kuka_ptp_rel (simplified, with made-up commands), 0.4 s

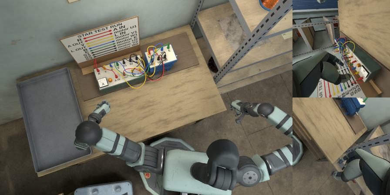R joints 117 64 54 127 58 6 -63, 383 -257 971, -28 -17 -94, 81 49 -33, 17, tips 13 18 104, 13 60 105, 5 36 63, -8 34 56. L joints 162 41 -79 126 -70 -9 -144, 326 478 1063, 63 38 -68, -52 85 0, 18, tips 12 -18 104, 12 -60 105, 6 -37 62, -8 -34 55. Torso joints 813. Base. Camera 96 211 2268, 24 3 -97, 11 -99 0

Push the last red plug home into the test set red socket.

R: PTP_REL {A1 -0.15, A2 -0.13, A3 -0.03, A4 -0.26, A5 -0.14, A6 -0.04, A7 -0.13}
R: GRIP(17.5)
L: PTP_REL {A1 2.81, A2 -1.55, A3 -16.85, A4 9.04, A5 -7.21, A6 -9.15, A7 -10.56}
